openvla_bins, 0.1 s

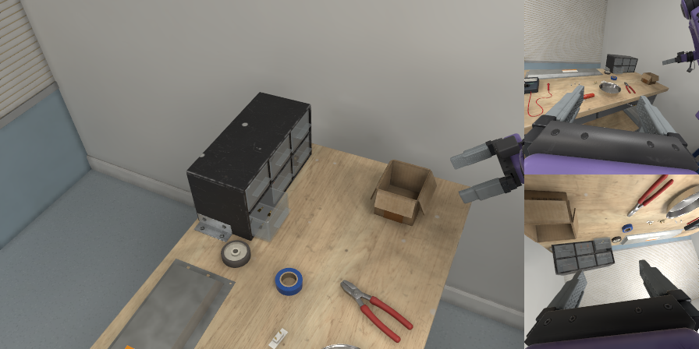R 399 7 958, -82 36 45, -14 64 -76, 94. L 310 488 472, -46 -52 72, 88 -36 30, 94. Camera 1813, -8 -73 -68

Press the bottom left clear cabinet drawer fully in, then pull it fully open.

128 128 128 129 128 128 255 128 128 128 128 128 128 255
